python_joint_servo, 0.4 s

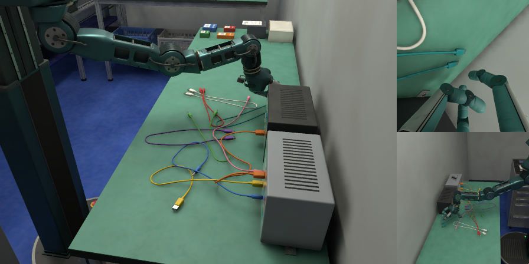R joints -20 65 39 1 -93 -8, 753 259 911, 69 36 -63, 55 30 78, 32, tips 0 29 106, 19 11 152, -19 11 152. Torso joints 559. Base. Camera 660 -893 1488, -15 82 -56, 98 18 -1
arm.servo_j([-0.342, 1.141, 0.673, 0.022, -1.624, -0.146])
arm.gripper.move(0.032)
arm.move_thumb(0.000, 0.029, 0.106)
arm.move_index(0.019, 0.011, 0.152)
arm.move_middle(-0.019, 0.011, 0.152)
torso.move(0.559)
base.move(0.000, 0.000, 0.000)

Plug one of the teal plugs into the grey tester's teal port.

arm.servo_j([-0.342, 1.146, 0.693, 0.021, -1.649, -0.146])
arm.move_index(0.020, 0.011, 0.152)
torso.move(0.529)
